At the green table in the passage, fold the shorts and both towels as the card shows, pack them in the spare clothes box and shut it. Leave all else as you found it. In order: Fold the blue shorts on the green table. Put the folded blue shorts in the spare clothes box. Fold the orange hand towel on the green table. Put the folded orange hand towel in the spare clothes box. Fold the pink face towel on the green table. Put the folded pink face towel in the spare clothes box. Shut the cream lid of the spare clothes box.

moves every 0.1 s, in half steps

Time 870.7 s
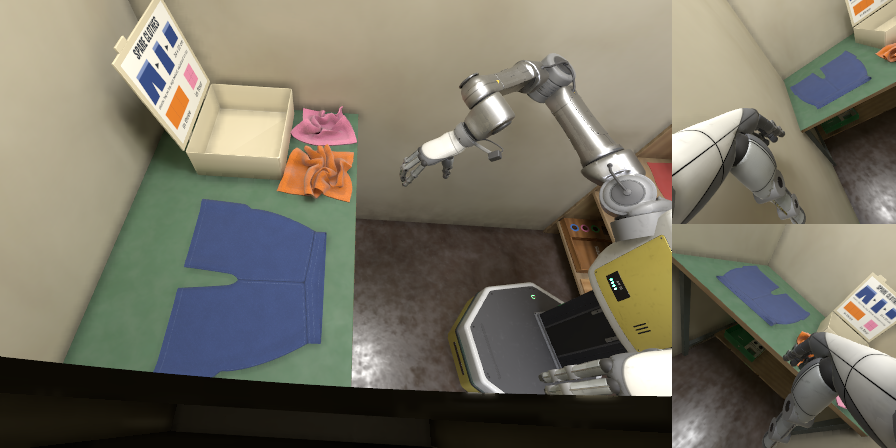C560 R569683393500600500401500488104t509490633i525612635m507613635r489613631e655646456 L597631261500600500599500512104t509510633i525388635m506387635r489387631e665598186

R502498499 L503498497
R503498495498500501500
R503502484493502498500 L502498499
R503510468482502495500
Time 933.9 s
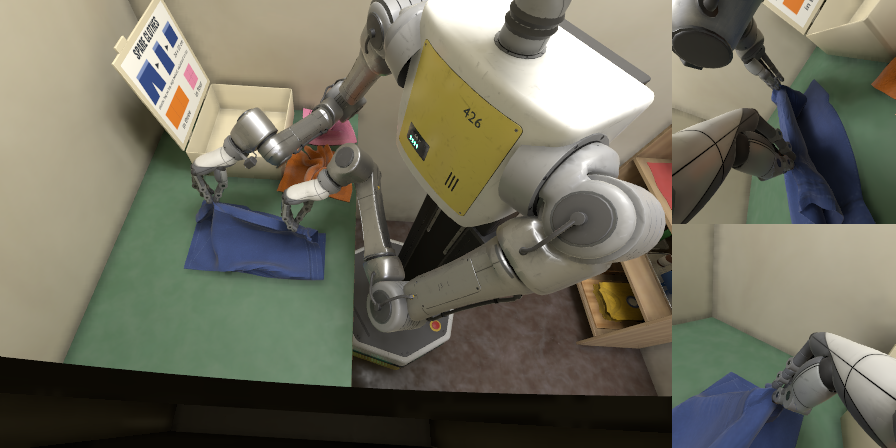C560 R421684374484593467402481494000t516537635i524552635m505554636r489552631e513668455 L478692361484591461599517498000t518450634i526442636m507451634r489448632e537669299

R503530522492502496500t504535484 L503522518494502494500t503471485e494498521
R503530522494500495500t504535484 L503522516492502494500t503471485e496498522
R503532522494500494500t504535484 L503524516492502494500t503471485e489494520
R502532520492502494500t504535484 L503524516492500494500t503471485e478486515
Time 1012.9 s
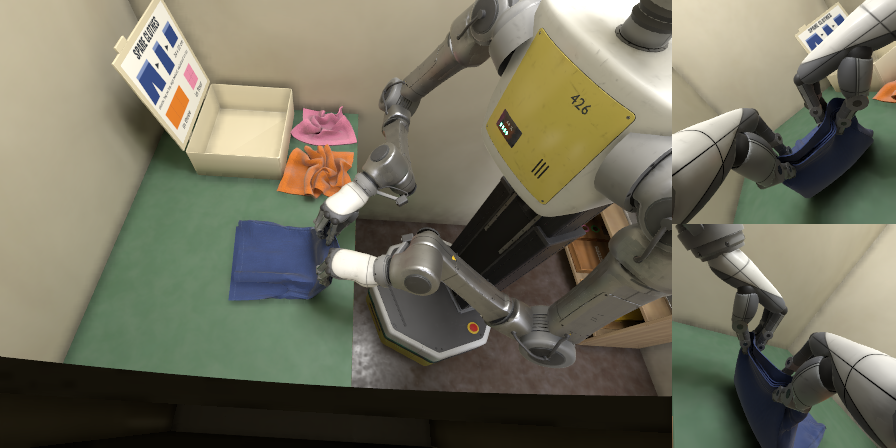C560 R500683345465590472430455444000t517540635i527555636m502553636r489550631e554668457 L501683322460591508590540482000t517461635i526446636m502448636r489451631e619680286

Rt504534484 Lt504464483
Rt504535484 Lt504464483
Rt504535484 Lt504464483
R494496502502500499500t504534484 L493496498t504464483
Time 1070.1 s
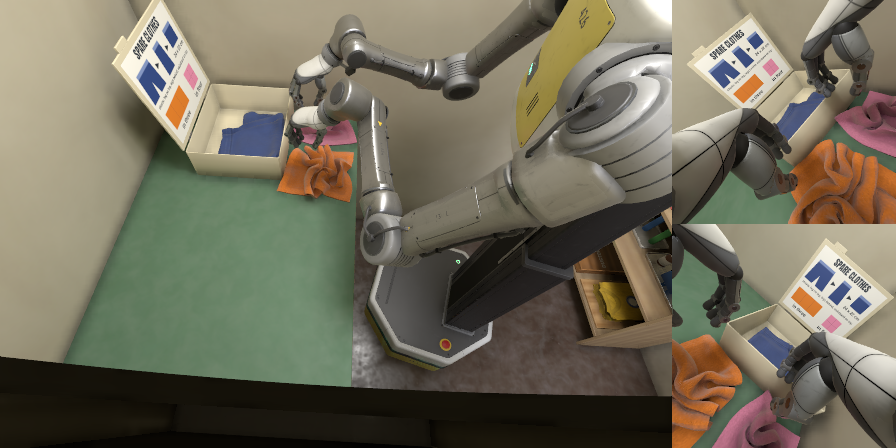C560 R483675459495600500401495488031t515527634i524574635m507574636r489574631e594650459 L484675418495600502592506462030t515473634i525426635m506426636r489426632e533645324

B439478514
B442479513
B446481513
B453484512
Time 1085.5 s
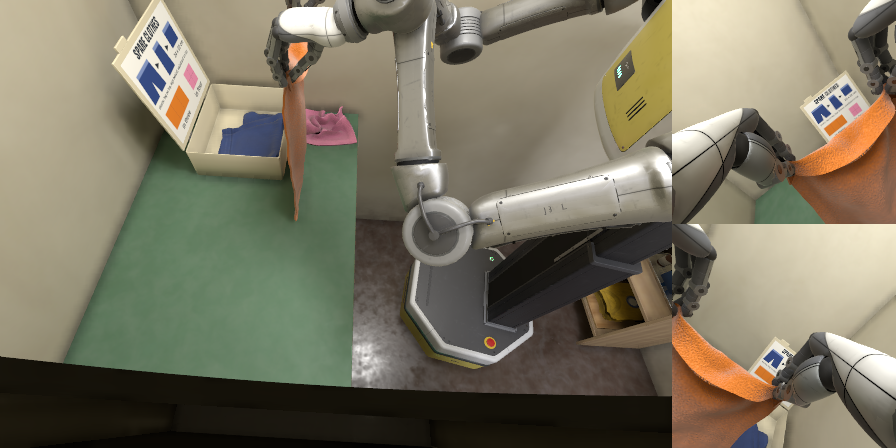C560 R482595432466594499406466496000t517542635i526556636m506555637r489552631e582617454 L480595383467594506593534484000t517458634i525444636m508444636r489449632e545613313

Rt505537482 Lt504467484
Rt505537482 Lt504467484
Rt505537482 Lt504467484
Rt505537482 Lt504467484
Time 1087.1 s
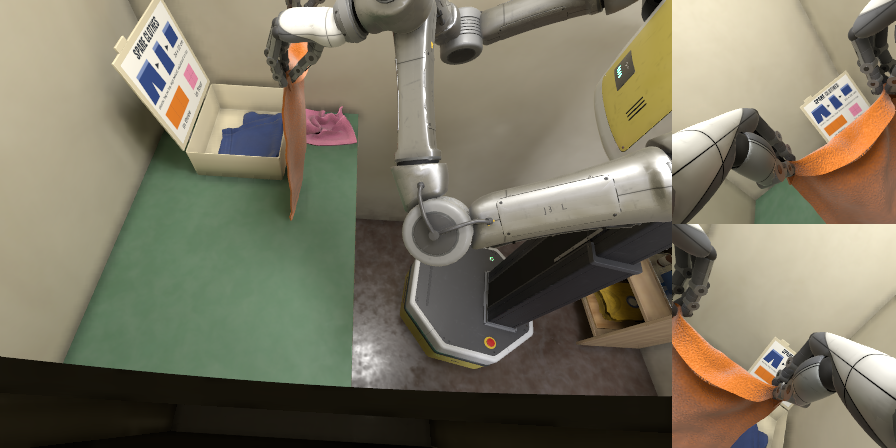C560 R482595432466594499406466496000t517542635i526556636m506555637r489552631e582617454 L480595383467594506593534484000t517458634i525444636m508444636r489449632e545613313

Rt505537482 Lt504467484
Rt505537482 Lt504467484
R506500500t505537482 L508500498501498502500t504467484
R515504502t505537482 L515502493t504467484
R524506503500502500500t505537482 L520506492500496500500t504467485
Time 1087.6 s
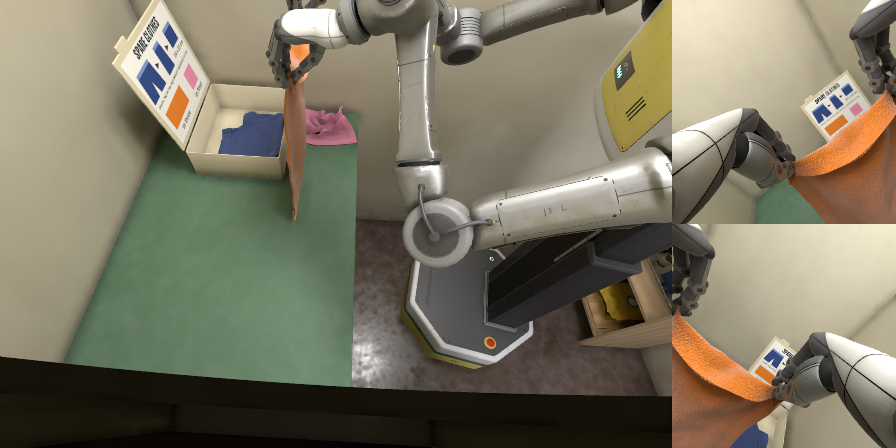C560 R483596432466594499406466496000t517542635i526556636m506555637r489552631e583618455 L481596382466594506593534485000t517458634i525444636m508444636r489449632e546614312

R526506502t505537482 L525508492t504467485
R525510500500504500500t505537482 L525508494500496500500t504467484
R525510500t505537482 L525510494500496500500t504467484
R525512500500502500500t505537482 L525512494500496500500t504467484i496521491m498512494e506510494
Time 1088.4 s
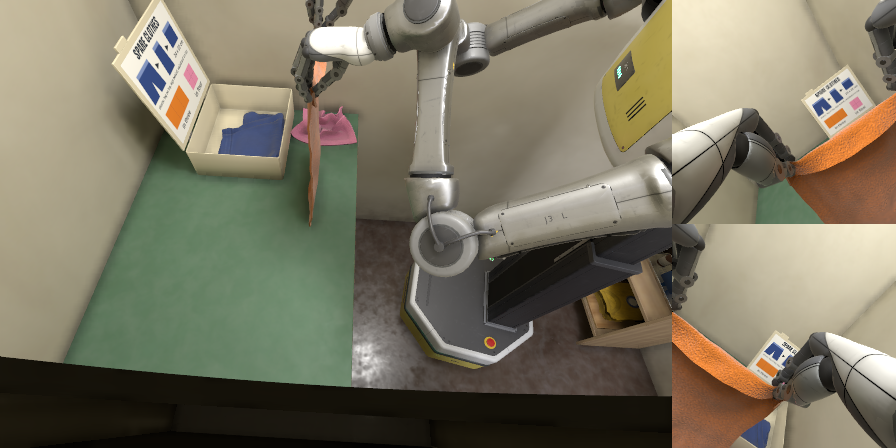C560 R494602432465593500407465500000t517542635i526556636m506555637r489552631e591627455 L491602380465594504593535490000t517459635i524444636m507444636r489449632e550620311

R529518497501502502500t505537482 L529518499501498502500t504466484
R529520497501502502500t505537482 L529518499501498502500t504466484
R529520497501500502500t505537482 L529520497t504466484i494520491
R529520499501500502500t505537482 L529520497501500502500t504466484
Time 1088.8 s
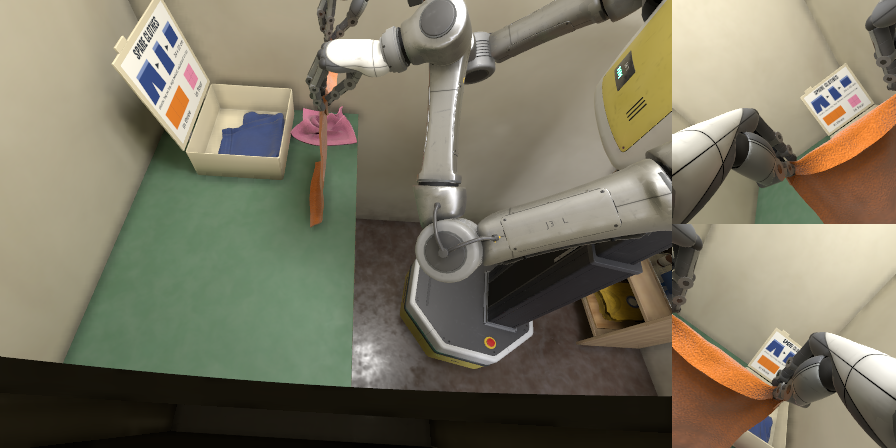C560 R500606432463593500407463500000t517542635i526556636m506555637r489552631e597633455 L497606380463593504593537491000t517458634i526445636m507444636r489449632e554625310

R529520499t505537482 L529522497501500502500t504466484
R529522497501500502500t505537482 L529522499t504466484
R529524497t505537482 L529524499t504466484
R527524498t505537482 L529524497499500503500t504466484
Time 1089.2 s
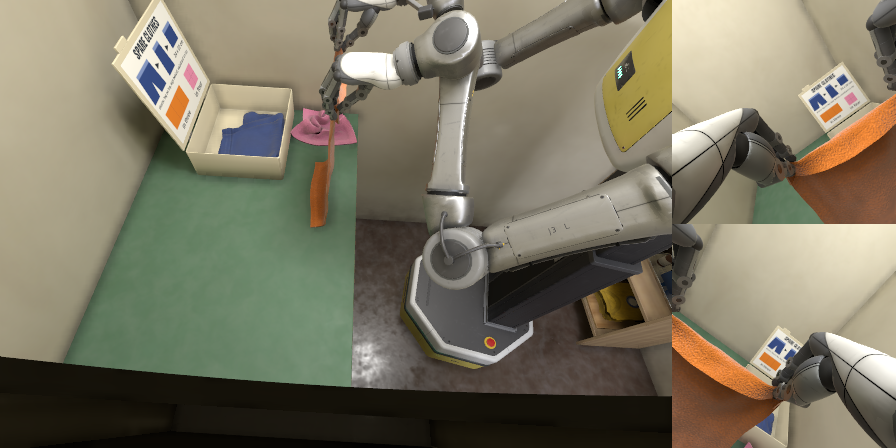C560 R506611432462592501408462500000t517542635i526556636m506555637r489552631e604638455 L503611380462593504592538491000t517458635i526445636m507444636r489449632e558629308

R527524498498500501500t505537482 L529526497t504466484e518514484
R527526500t505537482 L527524498t504466484
R529526499501500502500t505537482 L527526498501500502500t504466484
R529526497t505537482 L527526498t504466484
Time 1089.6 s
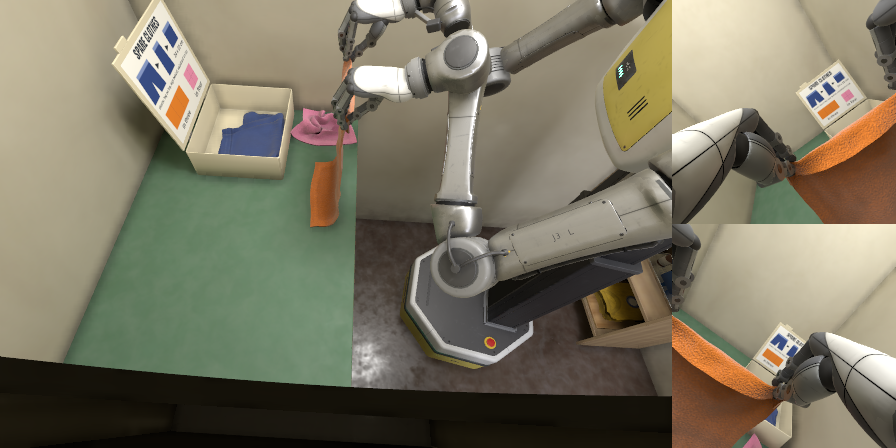C560 R510617432461592500408461501000t517543635i526556636m506555637r489552631e611643454 L508616379461592504592539491000t517458635i526445636m507444636r489449632e563633305

R527524498501500502500t505537482 L527524498t504466484
R527526498t505537482 L527524498t504466484
R527524498t505537482 L527526498501500502500t504466484
R527522498501500502500t505537482 L527524498t504466484
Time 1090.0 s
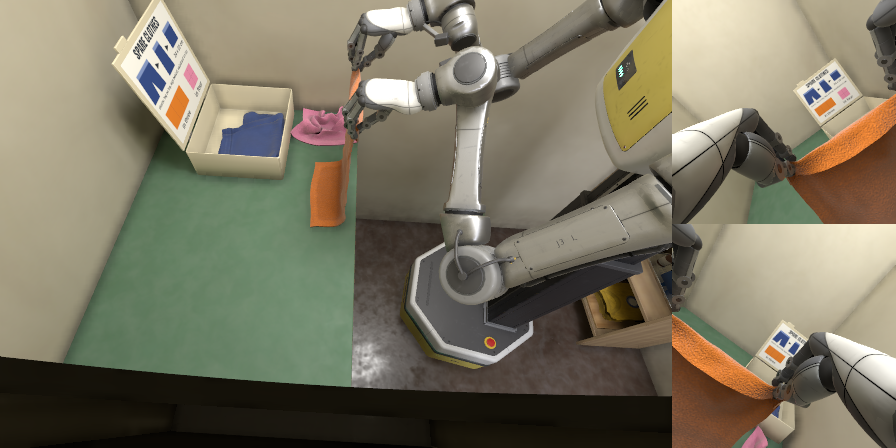C560 R517623431460592501408460501000t517543635i526556636m506555637r489552631e619647454 L514623379460591504591540491000t517458635i526444636m507444636r489449632e568637303

R527524498t505537482 L527524498t504466484
R527524498t505537482e533512504 L527522498t504466484e514510491
R525522499t505537482 L527522498t504466484e514510491
R525522499t505537482 L525522499t504466484e517512493
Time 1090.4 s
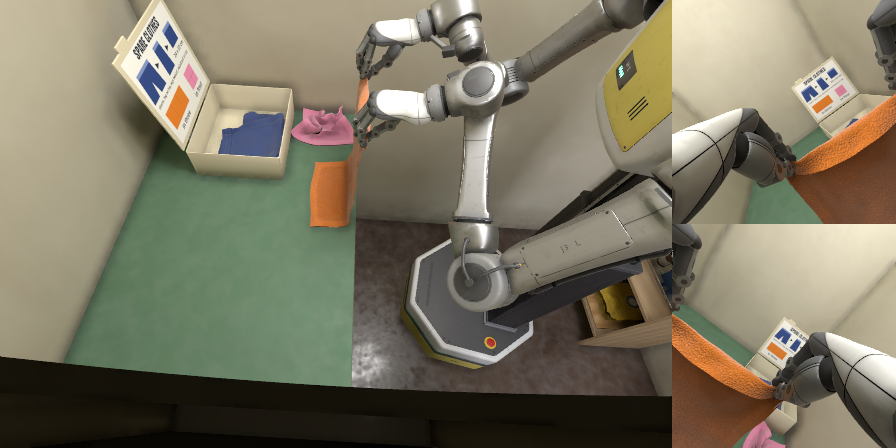C560 R522628431459591501409459500000t517543635i526556636m506555637r489552631e627650454 L519628379459591504591541491000t517458635i526444636m507444636r489449632e572640301

R524520497t505537482 L523522499t504466484e517512495
R524520497t505537482 L525520499t504466484e517510493
R523520499t505537482 L525520499t504466484
R523518499t505537482 L522520497t504466484
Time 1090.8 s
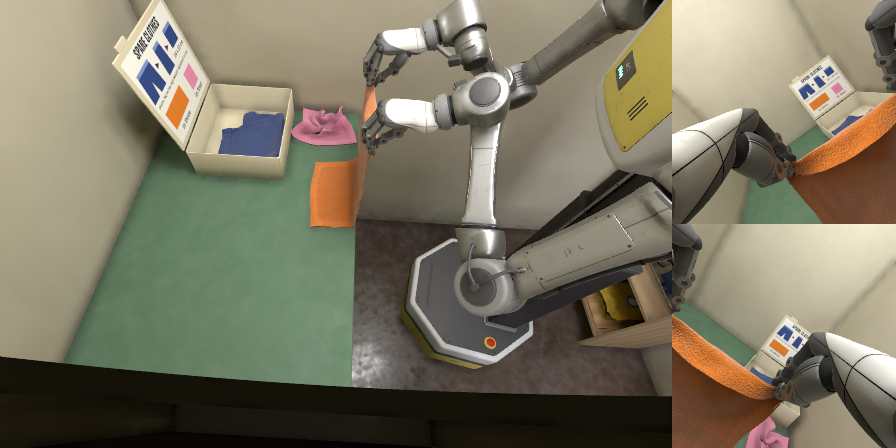C560 R527633431459591501409459500000t517543635i526556636m506556637r489552631e634652454 L524633379459591504591541491000t517458635i526444636m507444636r489449632e576643300

R523518499t505537482 L522520497t504466484
R520518498t505537482 L520516498t504466484
R520518498t505537482 L520516498t504466484
R520516498t505537482 L521516500t504466484
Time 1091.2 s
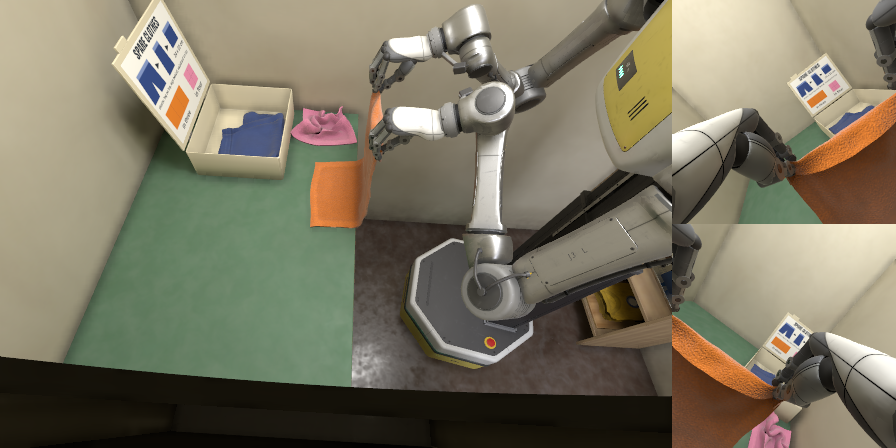C560 R531638431459591501409459500000t517543635i526556636m506556637r489552631e640654453 L528638378460591504591541491000t517458635i526444636m507444636r489449632e580645298

R518514498t505537482 L518516498t504466484
R515510500t505537482 L514512498t504466484
R508506500t505537482 L508504500t504466484
Rt505537482 Lt504466484
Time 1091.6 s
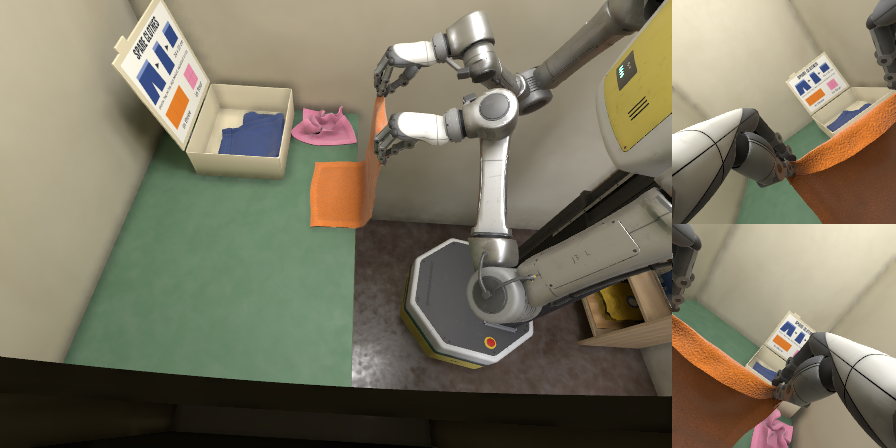C560 R534640431459591501409459500000t517543635i526556636m506556637r489552631e645655452 L531640378460591504591541491000t517458635i526444636m507444636r489449632e583646297

Rt505537482 Lt504466484
R502498499t505537482 Lt504466484
Rt505537482 Lt504466484
Rt505537482 Lt504466484
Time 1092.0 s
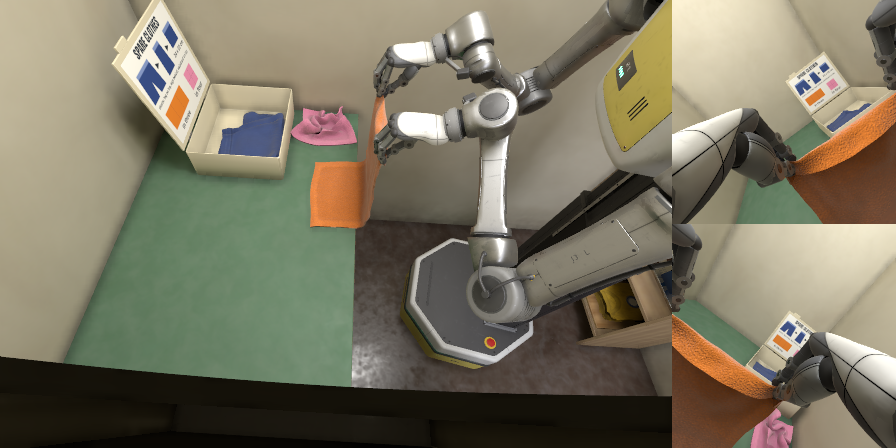C560 R534640431459591501409459500000t517543635i526556636m506556637r489552631e645655452 L531640378460591504591540491000t517458635i526444636m507444636r489449632e583646297

Rt505537482 Lt504466484
Rt505537482 Lt504466484
Rt505537482 Lt504466484
Rt505537482 Lt504466484
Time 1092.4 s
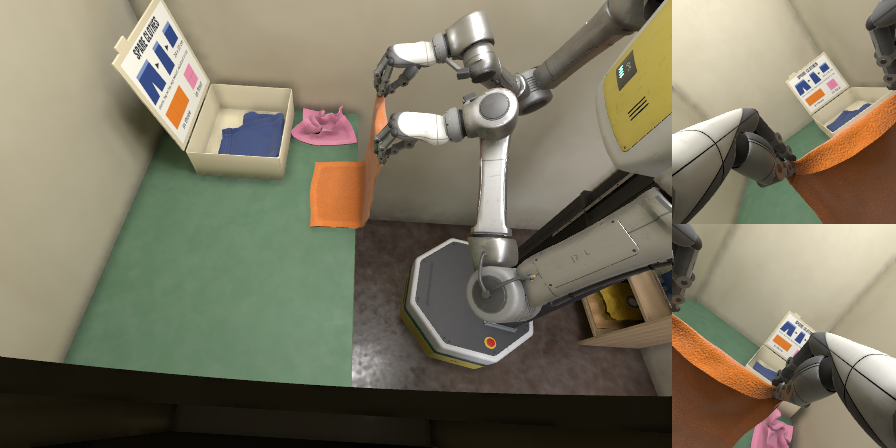C560 R534640431459591501409459500000t517543635i526556636m506556637r489552631e645655452 L531640378460591504591540491000t517458635i526444636m507444636r489449632e583646297

Rt505537482 Lt504466484
Rt505537482 Lt504466484
Rt505537482 Lt504466484
Rt505537482 Lt504466484
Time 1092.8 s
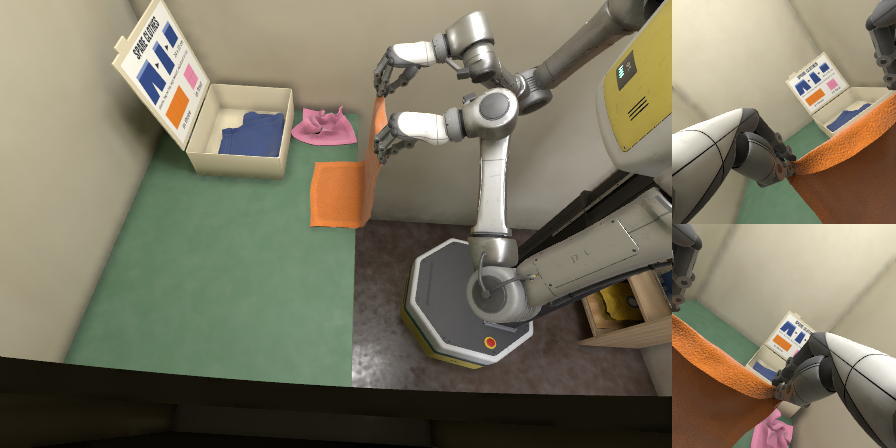C560 R534640431459591501409459500000t517543635i526556636m506556637r489552631e645655452 L531640378460591504591541491000t517458635i526444636m507444636r489449632e583646298

Rt505537482 Lt504466484
Rt505537482 Lt504466484
Rt505537482 Lt504466484
R499498498t505537482 L499500498t504466484
R491500497t505537482 L491502497t504466484
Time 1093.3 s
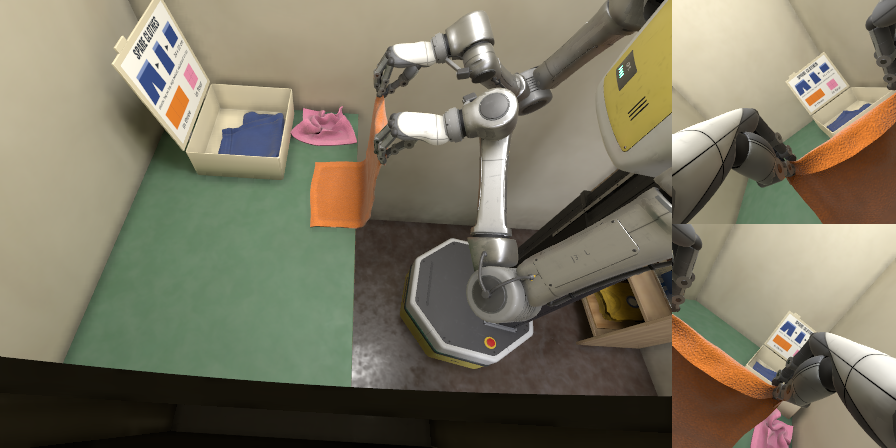C560 R533640431459591501409459500000t517543635i526556636m506556637r489552631e644655452 L531640378460591504591541491000t517458635i526444636m507444636r489449632e583646297

R480502498t505537482 L480502496t504466484e487492493
R476504497499500498500t505537482 L476504497499500498500t504466484e484490495
R476506497t505537482 L476506497t504466484e488492495
R476506497t505537482 L476506497t504466484e492492494
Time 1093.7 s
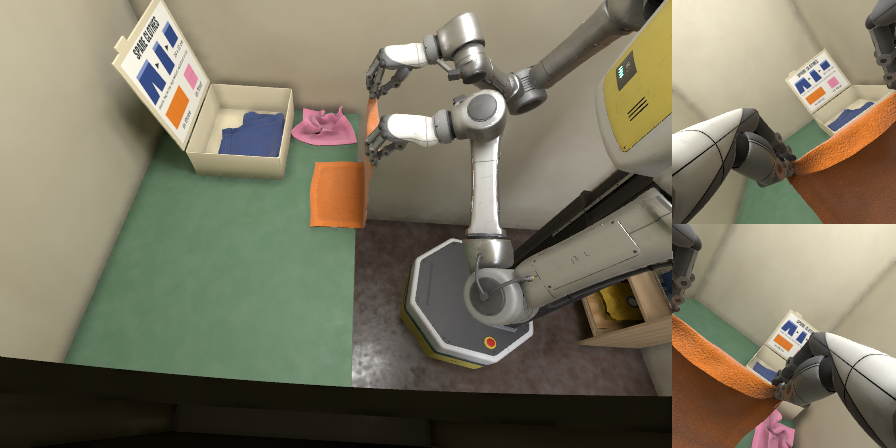C560 R528642430461592501408461501000t517543635i526556636m506556637r489552631e640654452 L526642378461592504591540491000t517458635i526444636m507444636r489449632e581645296

R476508497500500500500t505537482 L477506499t504466484e492492494
R479510498499500498500t505537482 L477508499501500497500t504466484e491494497
R479512500t505537482 L477512499t504466484e491496499
R477514501499500498500t505537482 L477516501499500498500t504466484e493496498
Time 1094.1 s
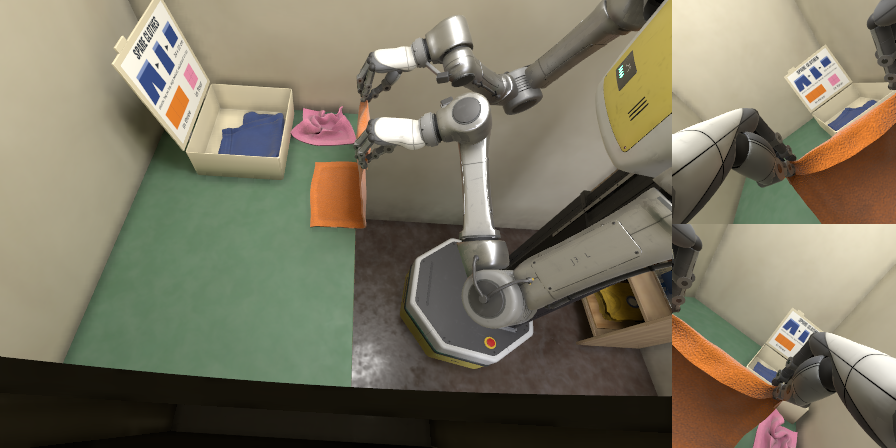C560 R523644430462592500408462501000t517543635i526556636m506555637r489552631e636654451 L521644378462592504592538491000t517458635i526444636m507444636r489449632e579644295

R477518501501500497500t505537482 L479518500499500498500t504466484e493494498
R478522503501500497500t505537482 L479520500501500497500t504466484
R479522500499500498500t505537482 L479524500501500497500t504466484i494521491
R479524500499500498500t505537482 L479526500499500498500t504466484
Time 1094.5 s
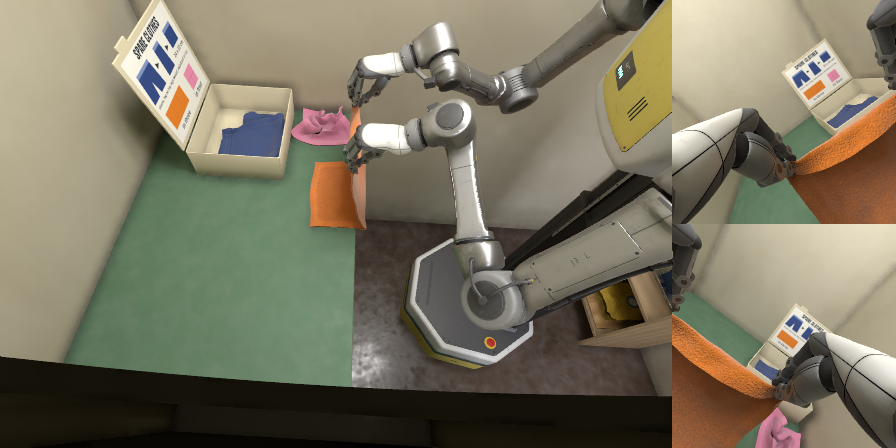C560 R517649430464593500407464500000t517543635i526556636m506555637r489552631e633653451 L515649378464593504593536491000t517459635i526445636m507444636r489449632e578643294

R479528500501500496500t505537482 L479526500499500496500t504465484
R477528501t505537482 L478528503t505465483m498513493
R477528501499500498500t505537482 L478528503501500497500t505465483
R477526501499502498500t505537482 L477526501501500497500t505464483
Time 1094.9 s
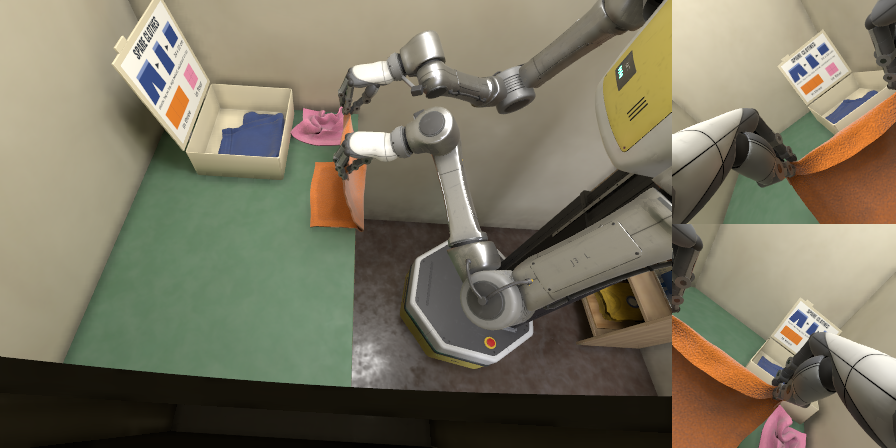C560 R513655431466594500406466500000t517542635i526556636m506555637r489552631e630652450 L510655378466594503594534491000t517459635i526446636m507444637r489449632e578643294

R477526501499502496500t505537482 L477526501499500496500t505464483
R477526501501500496500t505537482e479490507 L477526499499500496500t505464483e488492502
R477524501t505537482e478486517 L477524501t505464483e487490500
R478524503499500498500t505537482e478486517 L477524501501500497500t505464483
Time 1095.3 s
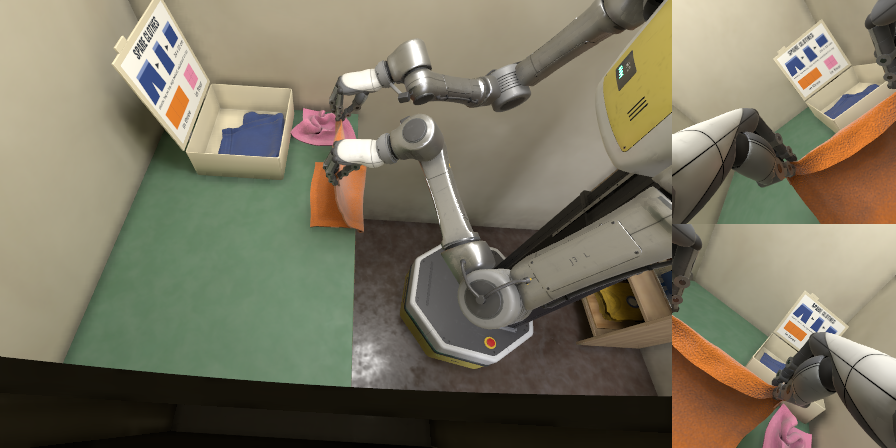C560 R506662431469595501405469501000t517542635i526556636m506555636r489552631e626651451 L504662379469595503595531491000t517459635i526446636m506445636r489449632e576642295

R478526503499500496500t505537482e476486516 L477524501501500496500t505464483
R477524501501500496500t505537482e473488508 L477524501499500496500t505464483
R477524501501500496500t505537482 L477524501499500496500t505464483
R477522501t505537482 L477522501t505464483
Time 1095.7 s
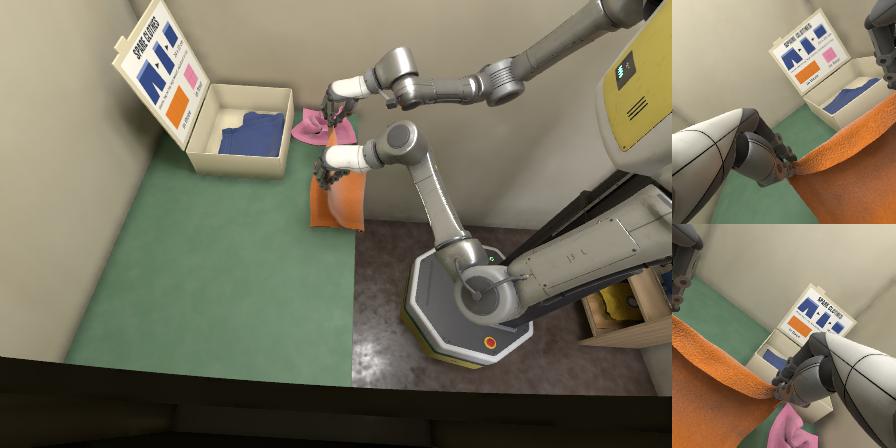C560 R501668431473596501404473501000t517542635i526556636m506555636r489552631e621648453 L499668379473596502596528491000t517459635i526446636m506445636r489449632e574641296

R479522500499500498500t505537482 L479522500501500497500t505464483
R479522500499500498500t505537482 L479522500501500496500t505464483
R479520500501500496500t505537482 L479522500t505464483
R481520500t505537482 L479520500499500498500t505464483
